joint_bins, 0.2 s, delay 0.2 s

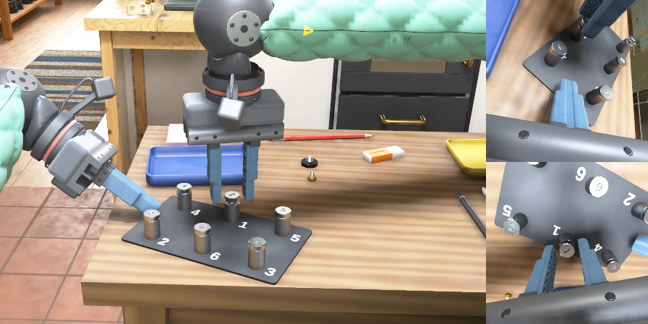R joints 86 49 -84 110 -92 93 93, 728 -200 865, 0 0 -100, 52 85 1, 29. L joints 69 10 -62 66 116 -102 -65, 803 -128 838, -66 -48 -58, -71 64 28, 0. Torso joints 511. Camera 234 258 1227, 65 -62 -43, -69 -73 1

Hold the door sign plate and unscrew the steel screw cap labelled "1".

127 128 130 128 128 128 213 67 128 128 128 128 128 128 128 0 128
